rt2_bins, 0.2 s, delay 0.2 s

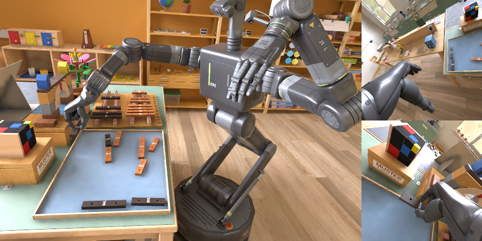R 669 -255 109, -1 0 -100, 80 -61 -1, 10, tips 15 29 124, 15 64 126, 7 43 68, -10 41 60, -22 40 54. L 416 343 402, 0 0 -100, -100 0 0, 96, tips 15 12 123, 21 -106 124, 4 -106 125, -13 -107 122, -28 -104 102. Base. Camera 924 659 586, -60 -66 -44, -76 65 7

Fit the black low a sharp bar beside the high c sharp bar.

0 114 102 128 129 127 158 255 128 128 128 128 128 128 128 128 128 128 128 128 128 128 128 128 128 128 128 128 128 0 128 128 128 128 128 128 128 128 128 128 128 128 128 128 128 128 128 128
